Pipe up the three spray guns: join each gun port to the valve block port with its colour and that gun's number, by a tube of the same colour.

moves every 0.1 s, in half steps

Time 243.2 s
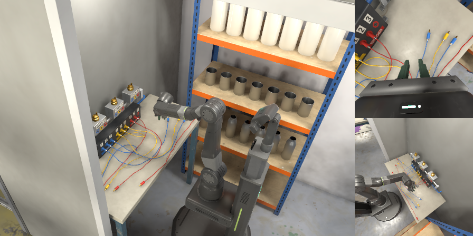C541 R487835630491593536597501524024e552746548

R591506559501534499500
R589508560501534499500
R589510560501534499500
R589510560500534500500
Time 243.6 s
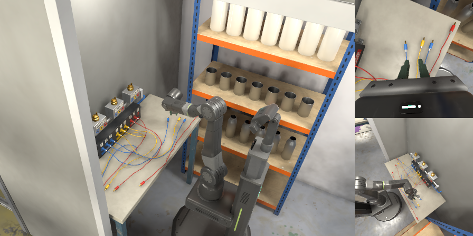C541 R509837645501593537600500496024e553746551

R589512560500534500500
R588516562501534499500
R586518561501532499500
R586520561501532499500
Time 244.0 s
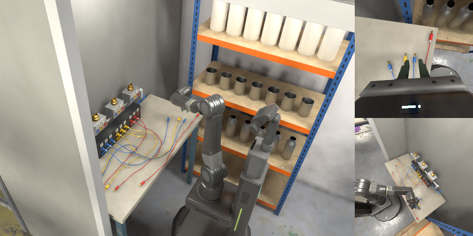C541 R528840659510593536596500471024e552748559

R585524556501532499500
R577530551500528500500
R567534544500522500500
R551532534501512499500
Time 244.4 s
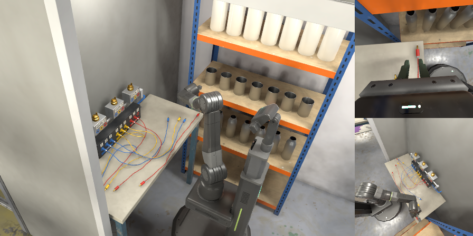C541 R545847670517593532588500452024e552751571

R534530523501506499500
R520522511
R510514504
R503506500
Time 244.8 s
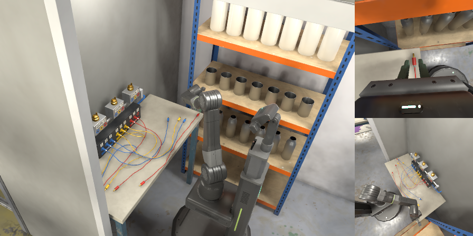C541 R551852674519593532586500449024e552753576

hold
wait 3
R499498496
R496498496
R497498497
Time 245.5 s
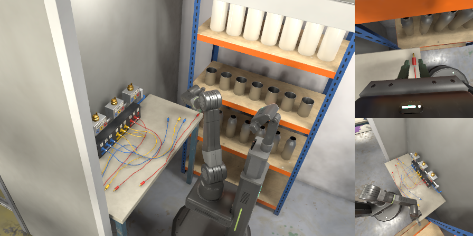C541 R550852674519593532586500450024e552753576

hold
hold
R500508497
R500520497
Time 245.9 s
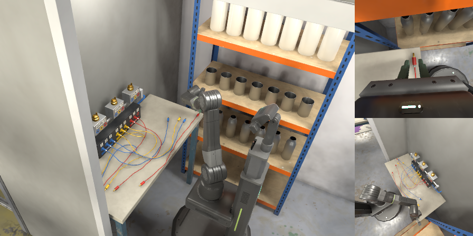C541 R550854674519593532586500450024e552753576

R499532499
R500540500
R500538497
R500528497
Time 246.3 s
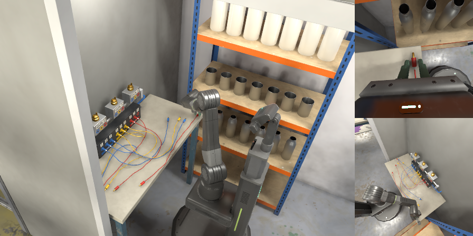C541 R550862674519593532586500450024e550754580

R500516497
R500510497
hold
hold
R500500500500500500476
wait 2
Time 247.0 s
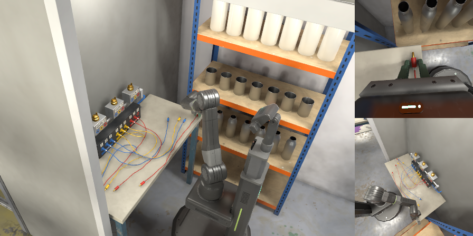C541 R550863674519593532586500450024e550755581

hold
hold
hold
R500498497
R500488497
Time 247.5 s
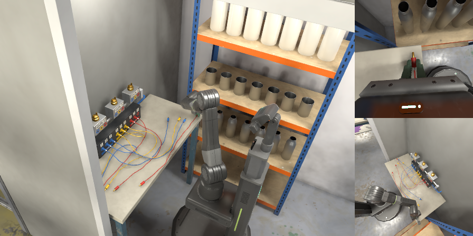C541 R550863674519593532586500450012e550755581

R499474496
R497460494
R496452490
R494454489
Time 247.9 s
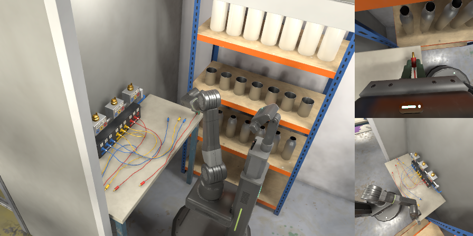C541 R550856673519593532586500450012e551753577

R496466490
R499482493
R499494496
hold
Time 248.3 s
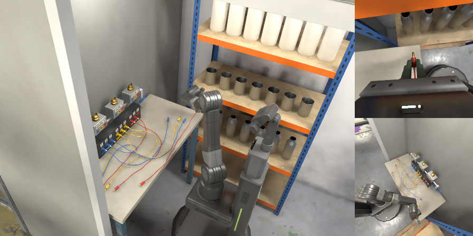C541 R549852672519593532586500450012e552752574

hold
R491492494500498500500
R480486492500496500500
R459478487500488500500
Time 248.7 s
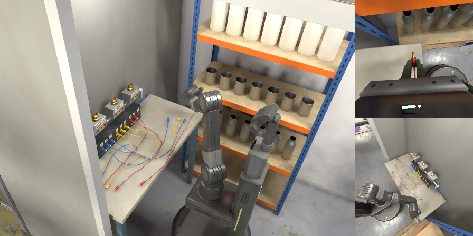C541 R546850671518593533588500452012e551752573

R442474482500478500500
R436474479500470500500
R436478479500466500500
R436482479500464500500
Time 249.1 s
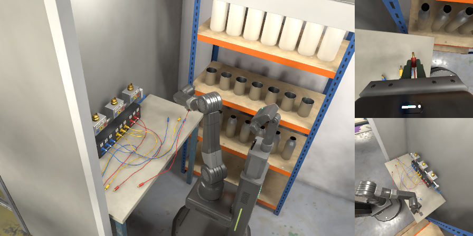C541 R532845667511593536596499473012e550750567

R435486478500464500500
R435488478500464503500
R435488478500464503500
R436488479500464500500
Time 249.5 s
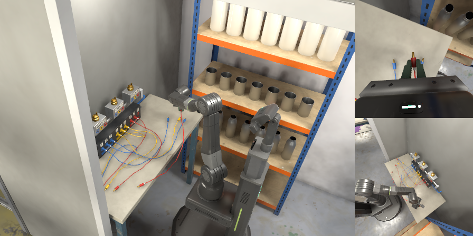C541 R518842662500593537600500500012e550749563

R435492478500464500500
R433494479500464500500
R435494480500466500500
R433496479499466501500
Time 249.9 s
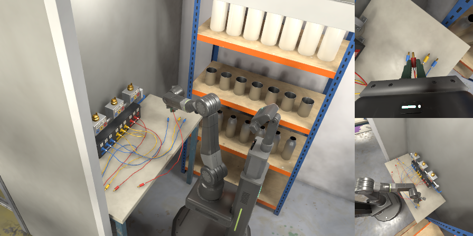C541 R503841658491593536596499526012e547749561

R435496478499464501500
R435498480501464501500
R435498480501464501500
R433500482500464500500
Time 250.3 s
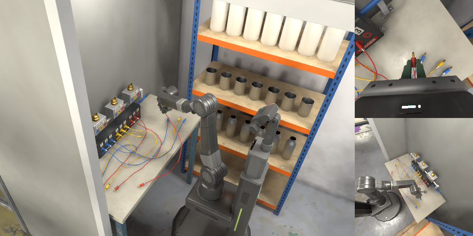C541 R489841653481593532586500552012e544750562

R433500482500464500500
R433504485499466501500
R435506486499466501500
R435510489500464500500
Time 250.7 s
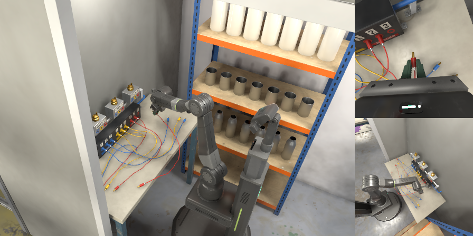C541 R474843650473593525569500572012e539751564

R434512493501464501500
R434516499501466501500
R438522503499470501500
R446524509499480501500
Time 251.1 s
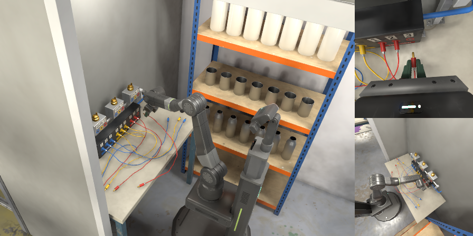C541 R460847650468593518550501587012e531756570

R460522514
R476516510500498500500
R487508507
hold
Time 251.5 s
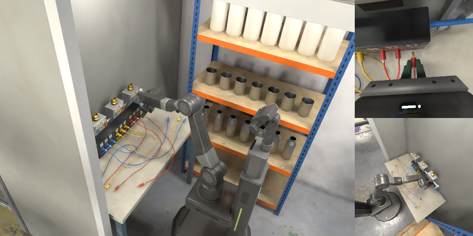C541 R455850653467593517548501588012e526759574

R500498500501500501500
R501498499
hold
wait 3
R504498499
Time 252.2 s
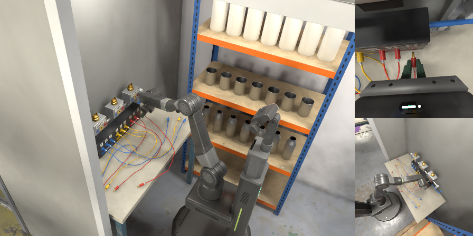C541 R455850653467593518548501588012e526759574

hold
R501498499
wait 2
R494498503
R487498507
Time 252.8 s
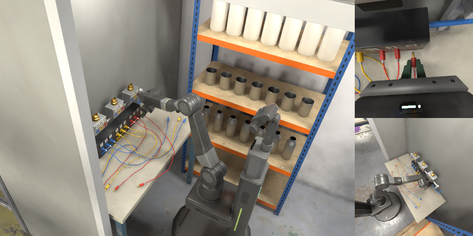C541 R455850653467593518548501588012e525759574

R482498510
R480498509501500501500
R480498509
R480498511503500503500
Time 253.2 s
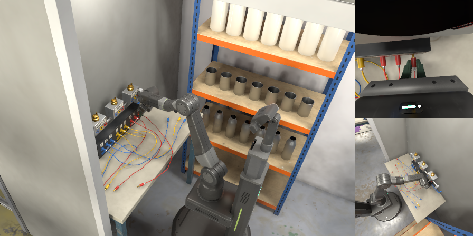C541 R451850655467593517548501588012e523761576

R475498514506500506500
R475498514
R473498516504500507500
R472498517
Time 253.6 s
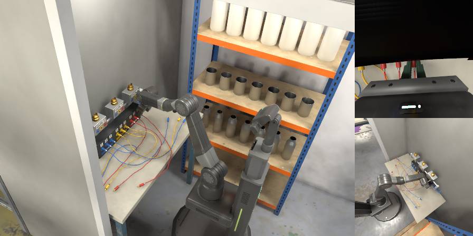C541 R449850656467593517548500588012e521763577

hold
hold
hold
R490498504504502504500
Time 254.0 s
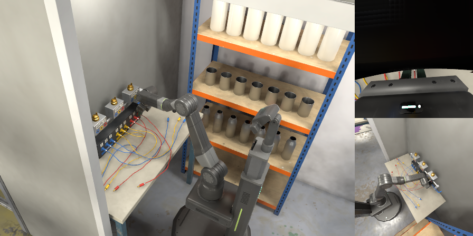C541 R449850656467593517548501588012e521763578

R501498499501502501500
R506498497
R507498496
hold
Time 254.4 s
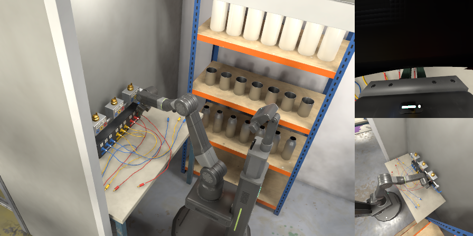C541 R449850656467593518548500588012e522762577

hold
R504498496501500499512
R503498497
hold
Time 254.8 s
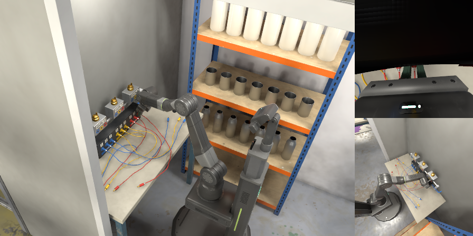C541 R449850656467593518548500588023e522762577

hold
hold
hold
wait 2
R507488496
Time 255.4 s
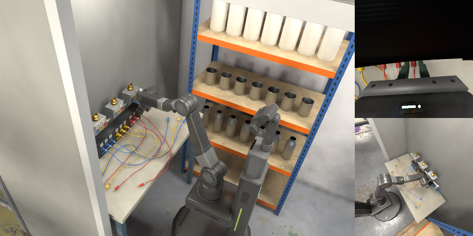C541 R450850656467593518548500588024e522762577

R516478490
R530466487500508500500
R538460487500518500500
R545466491500526500500
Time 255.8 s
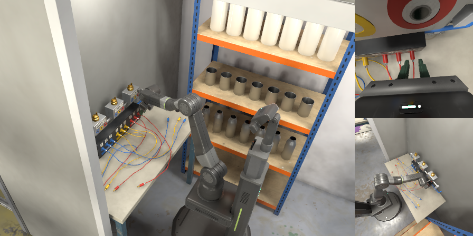C541 R455844654469593520554500584024e527758573

R549480498500532500500
R551490503500534500500
R550496504500536500500
R551498505500536500500
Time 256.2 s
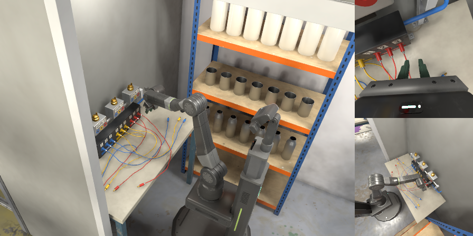C541 R466841654474593527573500568024e532755568

R551502505500536500500
R551502505500536500500
R551504505500536500500
R551508505500536500500
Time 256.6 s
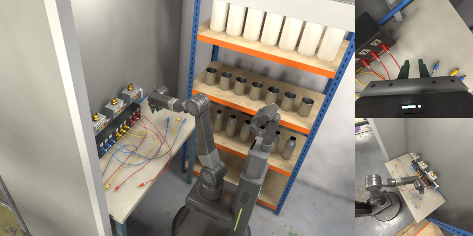C541 R476842656483593533589500546024e536753567

R551508505500534500500
R551510505501534499500
R551512505501536499500
R548516505500536500500
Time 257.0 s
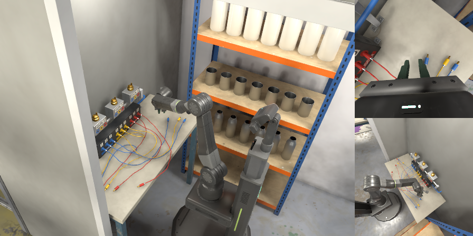C541 R487845658492593537598500521024e538752566

R547520504500534500500
R542524503500530500500
R535526501500526500500
R524520501500516500500
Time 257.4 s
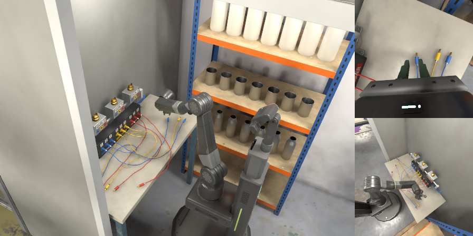C541 R496850659501593537600500498024e539753568

R514512500
R506506497
hold
hold
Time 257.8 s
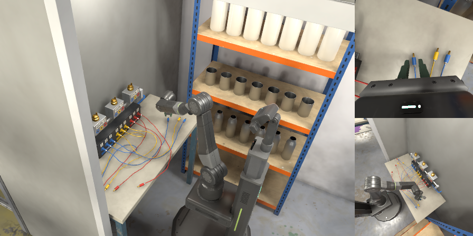C541 R498852659502593537600500495024e538753568

R501498499
hold
R500508500
R500520500
R500532497
R500538497
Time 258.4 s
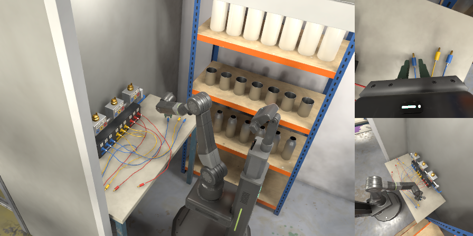C541 R498856659502593537600500495024e537754570

R500538500
R501530499
R501516499500500500500
R500508497
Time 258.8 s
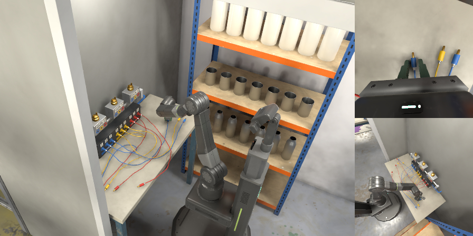C541 R498863659502593537600500495024e535755572

hold
hold
R501498499500500500476
hold
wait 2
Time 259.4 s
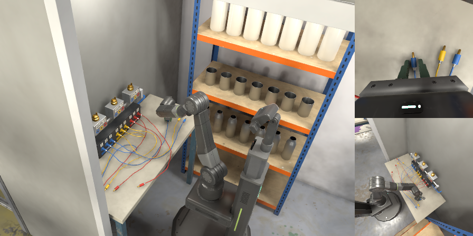C541 R498863659502593537600500495016e534755573

hold
hold
hold
R501488499
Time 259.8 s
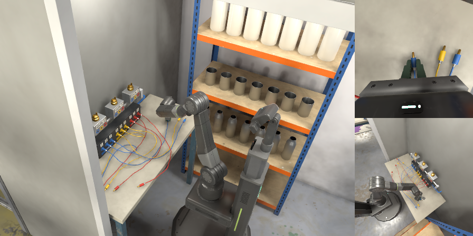C541 R498863659502593537600500495012e534755573

R500474497
R501460493
R500452489
R501454487
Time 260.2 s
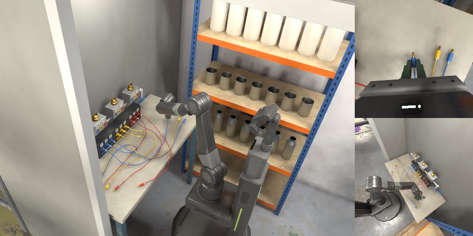C541 R498855658502593537600500495012e537753569

R500466489
R499480493
hold
hold
R501500499
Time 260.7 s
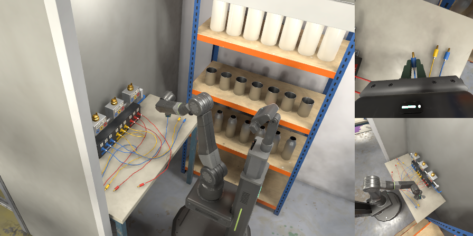C541 R498851657502593537600500495012e539752567

R500498497
R496488496500498500500
R490476493500496500500
R480460486500486500500
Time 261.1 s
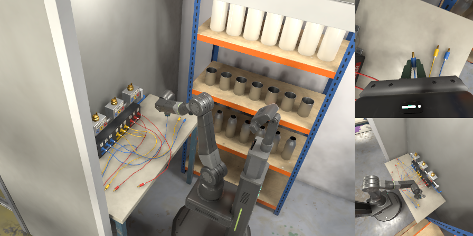C541 R496848656501593537600500498012e539752566

R469448480500474500500
R463442478500468500500
R462444476500464500500
R459444476500464500500
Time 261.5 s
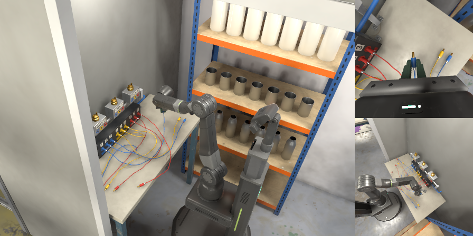C541 R488836651492593536597499523012e543750560

R459446476500464500500
R456448476500464500500
R456448476499464501500
R456448476499464501500
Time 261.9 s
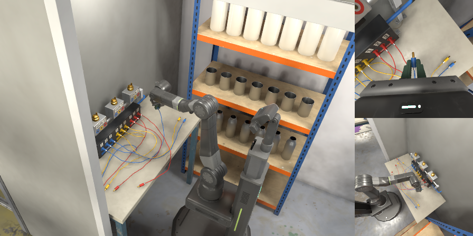C541 R478825646482593532588500548012e544749557

R455450478500464500500
R452452478501464501500
R450454476500464500500
R449454478500464500500
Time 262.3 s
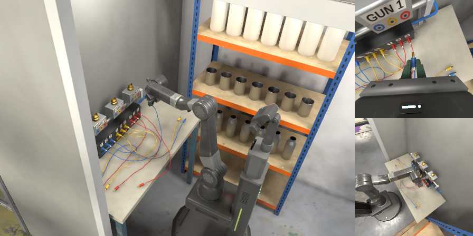C541 R467815641474593527571499570012e543749556

R445458482499464501500
R439468487499464501500
R436480493500466500500
R445498502501476501500
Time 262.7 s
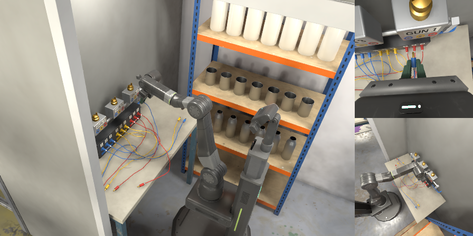C541 R454809639468593519551500586012e537751559

R458512511500488503500
R473514513
R486508509500500500500
R496500501
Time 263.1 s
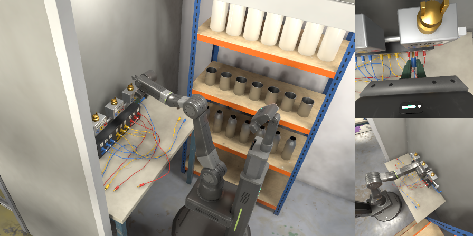C541 R449812641467593518548500588012e532753563

hold
R501500499
hold
hold
